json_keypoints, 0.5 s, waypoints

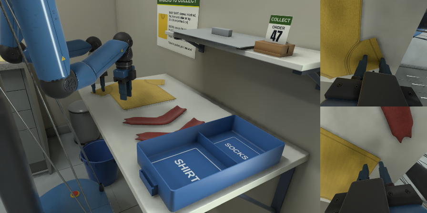R 357 -22 882, 0 0 -100, -76 -65 0, 30. L 293 214 837, -1 1 -100, -100 0 1, 35. Base. Camera 73 -860 1257, 43 79 -44, 88 -47 1
{"right": {"points": [356.7, -22.2, 1001.5, 376.2, -6.0, 881.6, 338.0, -38.4, 881.5]}, "left": {"points": [294.0, 212.8, 956.5, 265.5, 213.9, 836.8, 320.6, 213.7, 836.3]}, "base": [0.0, 0.0, 0.000]}

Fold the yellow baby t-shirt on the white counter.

{"right": {"points": [356.6, -22.1, 1001.4, 376.1, -5.9, 881.5, 337.9, -38.2, 881.3]}, "left": {"points": [293.1, 213.4, 952.5, 265.5, 213.7, 832.6, 320.6, 213.9, 832.5]}, "base": [0.3, 0.0, 0.000]}
